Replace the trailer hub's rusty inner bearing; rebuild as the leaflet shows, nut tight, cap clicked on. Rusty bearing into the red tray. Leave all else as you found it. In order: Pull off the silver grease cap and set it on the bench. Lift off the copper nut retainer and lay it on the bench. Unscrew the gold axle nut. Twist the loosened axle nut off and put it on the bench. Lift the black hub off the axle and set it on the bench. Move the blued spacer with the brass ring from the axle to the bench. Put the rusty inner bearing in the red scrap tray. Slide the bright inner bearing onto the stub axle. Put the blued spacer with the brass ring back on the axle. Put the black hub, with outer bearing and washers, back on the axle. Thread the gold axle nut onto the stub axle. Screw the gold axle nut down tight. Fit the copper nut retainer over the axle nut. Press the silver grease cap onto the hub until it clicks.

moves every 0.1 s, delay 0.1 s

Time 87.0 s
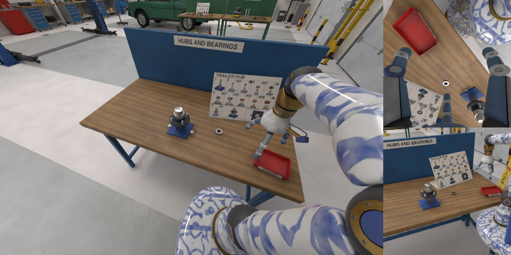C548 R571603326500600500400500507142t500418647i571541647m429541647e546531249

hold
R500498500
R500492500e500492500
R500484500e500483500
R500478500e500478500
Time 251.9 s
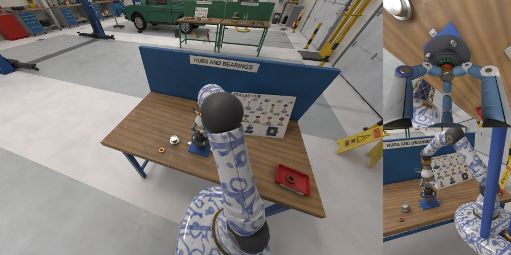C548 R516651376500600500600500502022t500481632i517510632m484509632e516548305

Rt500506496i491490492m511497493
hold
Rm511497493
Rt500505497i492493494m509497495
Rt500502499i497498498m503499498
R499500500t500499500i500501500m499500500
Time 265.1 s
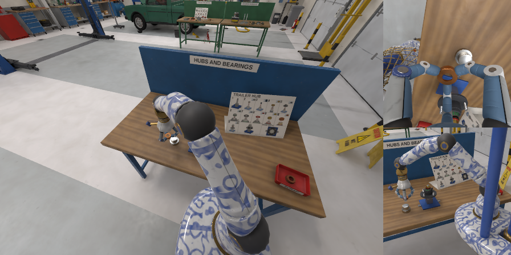C548 R467651370500600501549500587032t500477632i521512632m479512632e502555305

R550480506
R552485507
R553488508
R553492508
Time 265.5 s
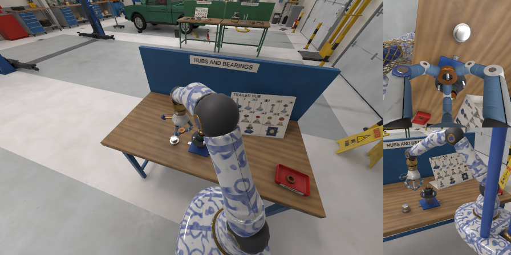C548 R489643372500600500549500587032t500477631i521512632m479512632e513547302

R552495507
R549499506
R542502505
R528508504
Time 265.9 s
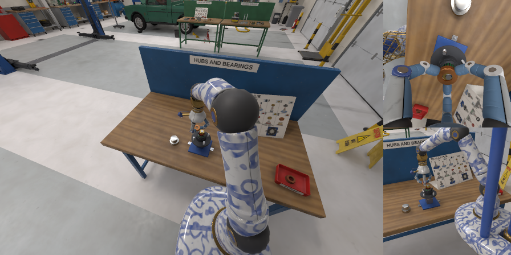C548 R510642375500600500549500587032t500477631i521512632m479512632e522545302

R515511503
R506510501
R502506500
R500503500
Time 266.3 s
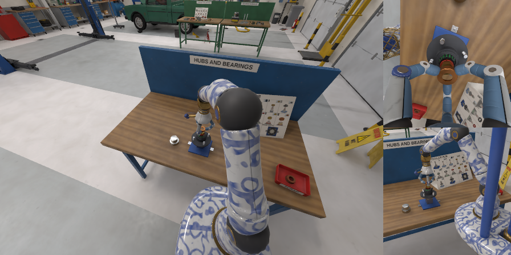C548 R516646376500600500549500587032t500477631i521512632m479512632e524545304

hold
hold
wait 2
R500501500
R499503499
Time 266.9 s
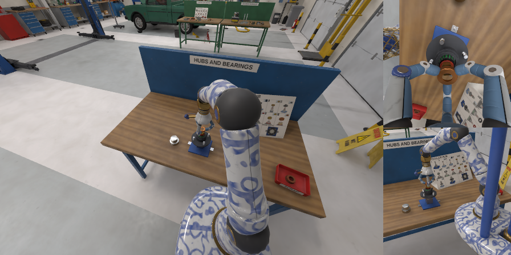C548 R516646376500600500549500587032t500477631i521512632m479512632e524545304

R499505499
R500505499
R500505500
R500506500
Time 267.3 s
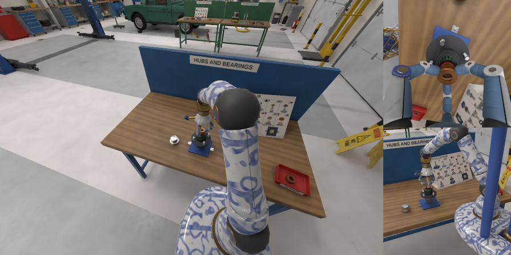C548 R516648376500600500549500587032t500477631i521512632m479512632e524546305

R500506500
R500506500
R500505500
R500505500
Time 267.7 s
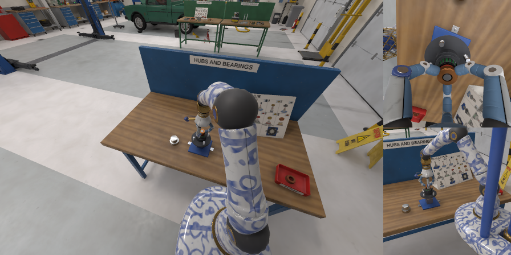C548 R516651376500600500549500587032t500477631i521512632m479512632e524547306

hold
R500499500t500514492i480488486m520489487
hold
hold
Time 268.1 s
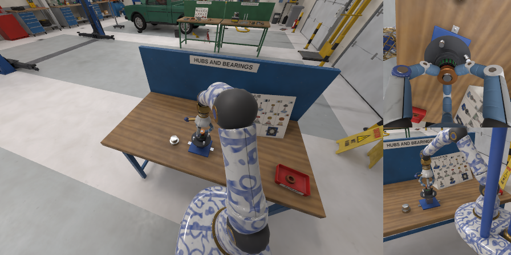C548 R516651376500600500549500587032t500477631i521512631m479512632e524547306

hold
R500500500
hold
Rt500511494i483490490m517491490
Rt500504503i491495501m509495501
Rt500481516i511507516m488507516
Rt500458517i533520517m466519517
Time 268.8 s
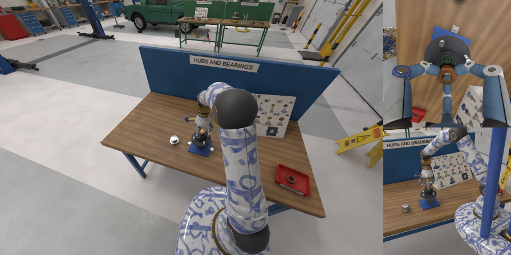C548 R516651376500600500549500587032t500476633i521511634m479512634e524547306

Rt500451512i547528510m453527510
Rt500462502i538522502m463521502
Rt500480498
Rt500489497i510506497m490506497
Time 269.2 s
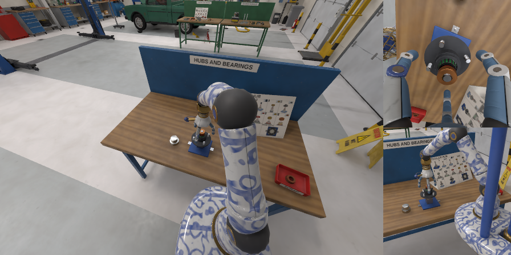C548 R516651376500600500549500587132t500426649i565537648m436537649e524547306

Rt500494498
R500497500t500504499i498499499m501499499
R500490500t500511500i492495500m508495500
R500481500t500514500i490494500m510494500
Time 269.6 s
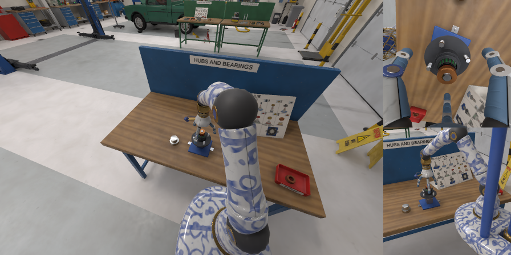C548 R516650376500600500549500587141t500422647i568539647m432539647e524547306

R499472500t500510500i490494500m510495500
R494469501t500506500i491495500m509495500
R484476503t500504500i490494500m509495500
R472484506t500503500i490494500m509494500
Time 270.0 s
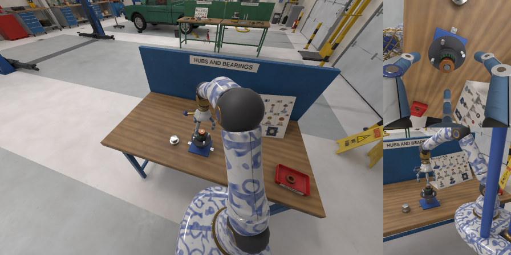C548 R515640376500600500549500587116t500435647i557533647m442533647e524544302

R460494508t500505500i490494500m509495500
R452502509t500507500i490494500m509495500
R450509510t500508500i490494500m510495500
R451513510t500508500i490494500m510494500
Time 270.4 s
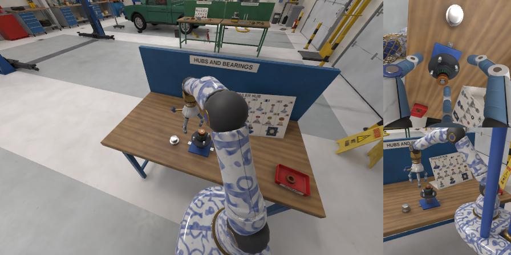C548 R496637380501600500549500587092t500442647i544525647m454526647e518547305

R453520509t500508500i490494500m510494500
R457527508t500508500i495498500m505497500
R464535508t500508500i496498500m505497500
R472541506t500511500m504498500
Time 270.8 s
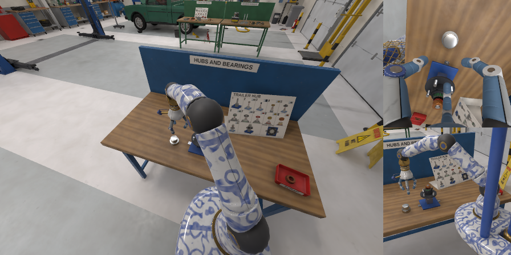C548 R477647384501600499549500587071t500451647i535520647m464521647e508557312

R481545504t500506499i490494498m510494498
R489542502t500501500i499499500m501499500
R495533501t500503500m499500500
R499523500m497502500
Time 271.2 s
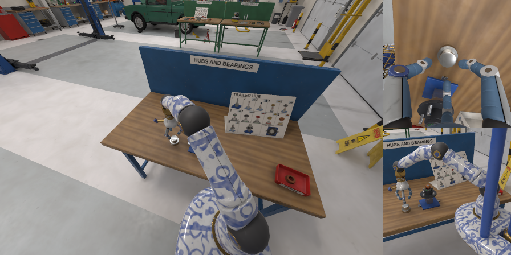C548 R470665385501600499549500587059t500458647i530517646m469518646e502568318

R500515500t500504500
R501509500
hold
R501501500
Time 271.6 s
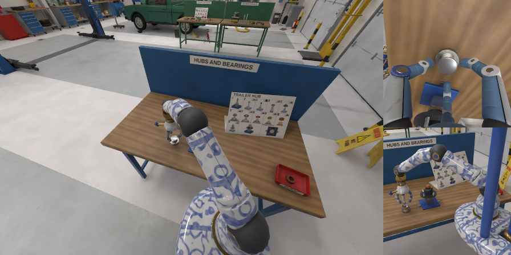C548 R469671385500600500549500587060t500462647i533519647m467519646e500571320

hold
hold
hold
R500507500
R500515500
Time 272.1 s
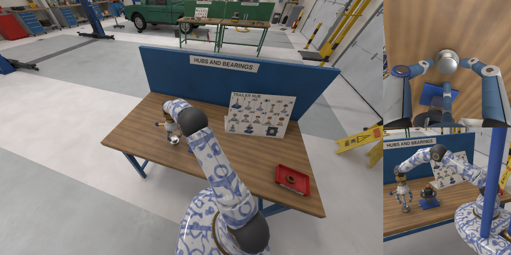C548 R469671385500600500549500587060t500462647i533519647m467519646e500571320

R500518501
R500515500
R500510500
R500505500
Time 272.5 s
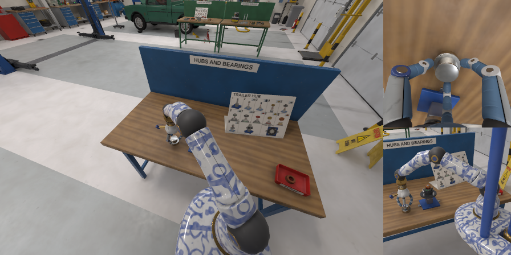C548 R469678385500600500549500587060t500462647i533519647m467519646e499574321

hold
hold
R500500500
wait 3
Rt500506500i495497500m504497501
Rt500512500i490494500m509495501
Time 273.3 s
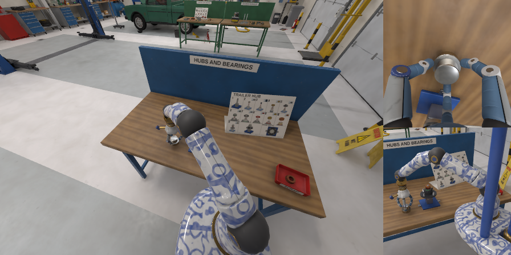C548 R469679386500600500549500587060t500462647i533519647m467519646e499575322

Rt500512500i490494500m510494500
Rt500506499i493496498m507496498
Rt500518492i478487488m523487488
Rt500532482i462478472m539477473
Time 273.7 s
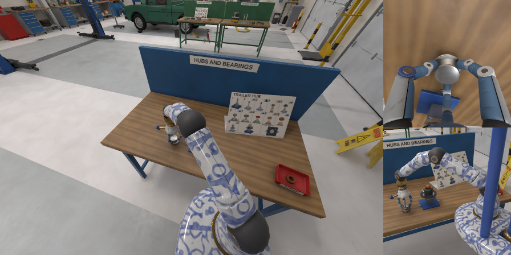C548 R469679386500600500549500587045t500470647i526515647m473516647e499575322

Rt500538476i456475463m545474463
Rt500538476i455475462m545474462
R501494500
R501486499m545473461
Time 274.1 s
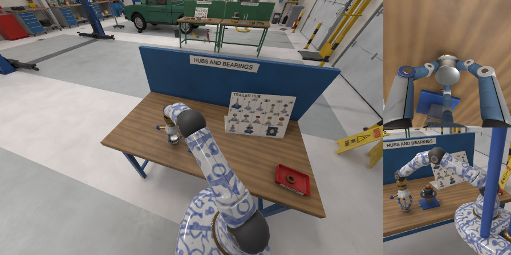C548 R469679386500600500549500587041t500473645i524514646m474516646e499575322

R501474499i455474461
R502463499
R505454499
R510451498
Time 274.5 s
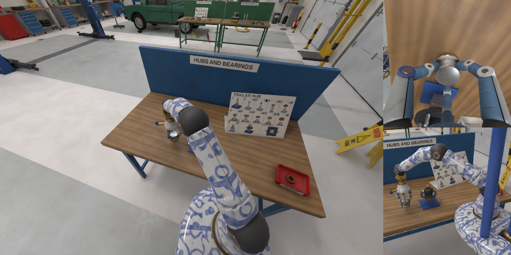C548 R470666385500600500549500587041t500474645i524515646m474516646e501570319

R515451497
R521452496
R527456494
R533461493
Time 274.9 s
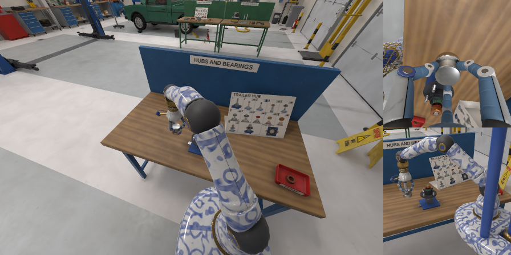C548 R477646384500600501549500587041t500474645i524515646m474516646e507559313

R540468492
R545474491
R548481491
R550488490
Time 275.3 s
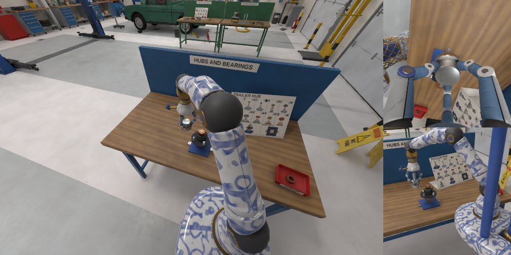C548 R492634381500600501549500587041t500474645i524515646m474516646e516549306

R547494491
R540499492
R528504494
R516509497
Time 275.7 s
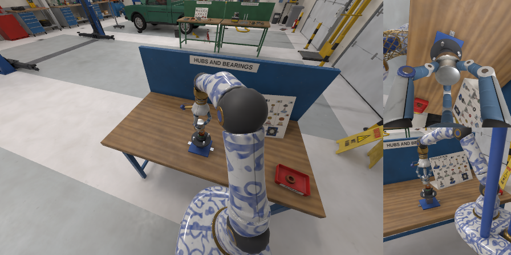C548 R513631377500600500549500587041t500474645i524515646m474515646e525543300

R508511499
R503508500
R500504500
R500502499
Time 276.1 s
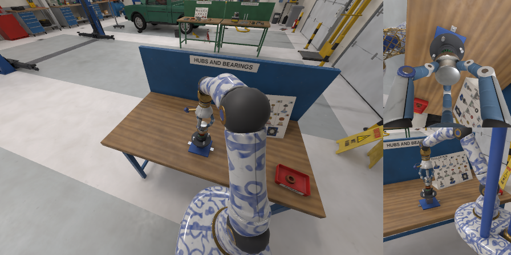C548 R516635376500600500549500587041t500474645i524515646m474515646e526543301

hold
hold
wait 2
R499507500
R498516499
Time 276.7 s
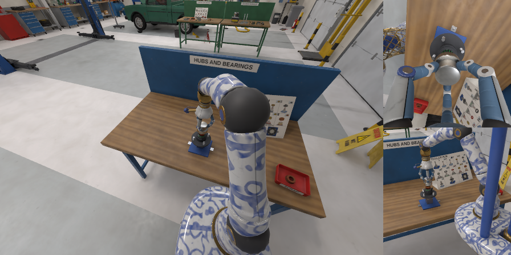C548 R516635376500600500549500587041t500474645i524515646m474515646e526543301

R498520500
R499519499t500535478m546474461
R500515500
R500510500
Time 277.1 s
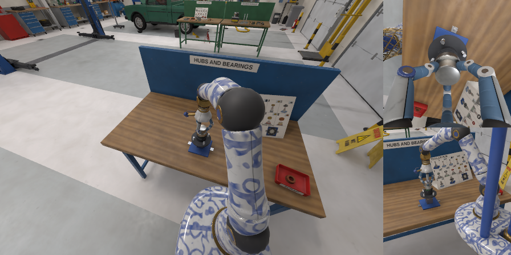C548 R515643376500600500549500587041t500474645i524515646m474516646e525545303

hold
R500501500
hold
hold
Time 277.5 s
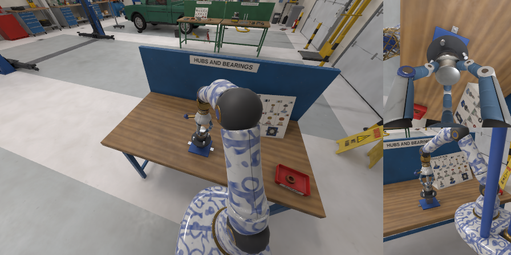C548 R515646376500600500549500587041t500474645i524514646m474516646e525545304

hold
R500502499
R500504499
R500505500
R500505500
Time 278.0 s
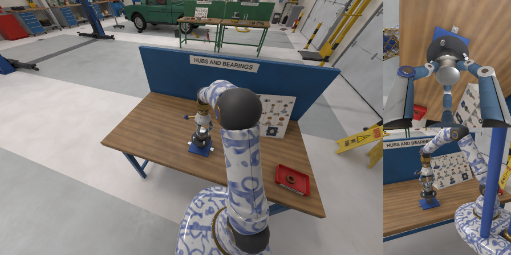C548 R515647376500600500549500587041t500474645i524514646m474516646e525545305

R501506500
R501506500i454475461
R500507500
R500509500
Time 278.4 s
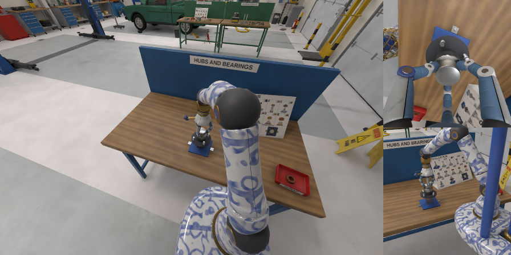C548 R515649376500600500549500587041t500474645i525514645m474516645e524546306

R500500501500500500500
Rt500536477i456474462m545473463
hold
hold
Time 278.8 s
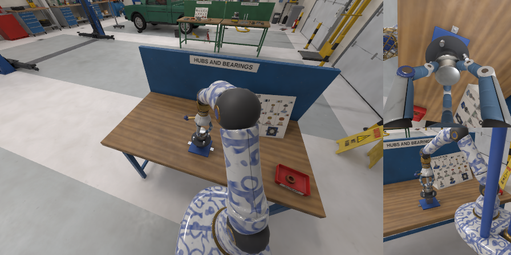C548 R515648376500600500549500587041t500473645i525514645m474515645e524546305

hold
hold
R500500500
R500499500
R500498500
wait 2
R500498500500499500500t500520491i473485486m527484486
Rt500501500i499500500m501500500
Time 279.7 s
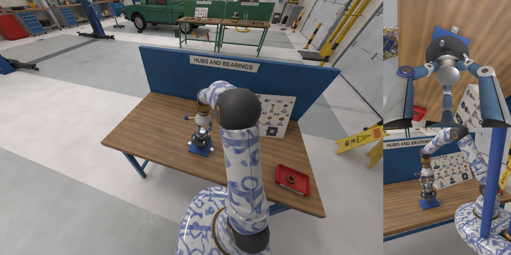C548 R515648376500600500549499587041t500473645i525514645m474515645e524546305

R500498500500499500500t500499500i501500500m500501500
R500498499499498500500t500499500i501500500m499501500
Rt500499500i501500500
R501498500500499500500t500498500i501500500m499501500
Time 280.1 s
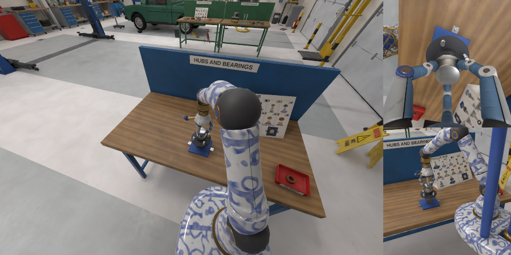C548 R515648376500600500547500589046t500471645i527516646m472517646e525546305

R501491500t500490500i508505500m493504500
R500483499t500484501i515509500m487507500
R500472499t500485501i515509500
R501464497500501500500t500490501i509505500
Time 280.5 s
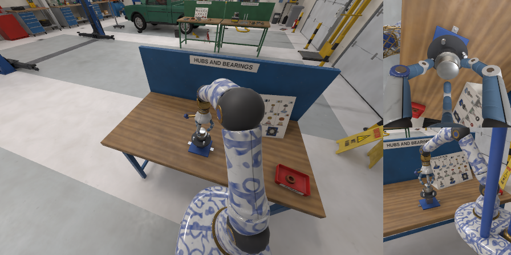C548 R516643376500600500546500589067t500459646i536521647m464521647e525545303

R503463488i503502500
R504466480499501500500
R504473478499501500500
R504480480
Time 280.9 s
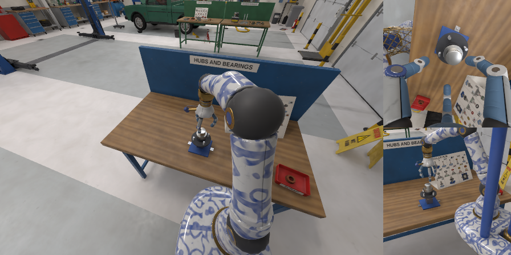C548 R517628370500600501547499588080t500452647i542524647m459524646e528539295

R504486484500501500500
R503489488
R502494494
R501498498
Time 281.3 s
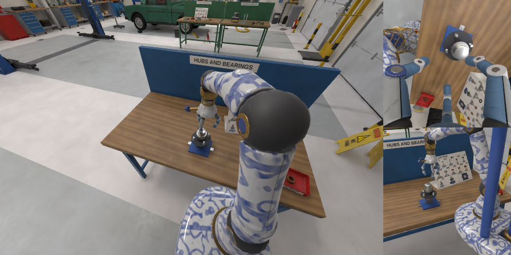C548 R518622364500600501548499588080t500452647i542524647m459524646e530536287

hold
hold
hold
hold
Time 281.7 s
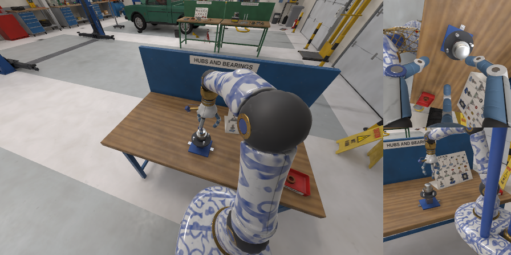C548 R518622363500600501548499588080t500452647i542524647m459524646e531535286

hold
hold
hold
hold
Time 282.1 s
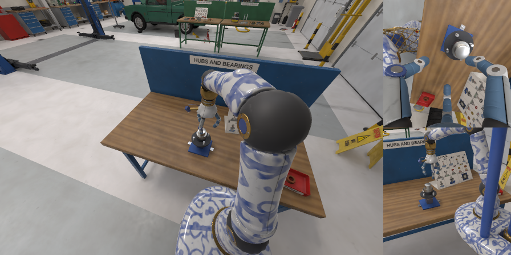C548 R518622363500600501548500588080t500452647i542524647m459524646e531536286

done
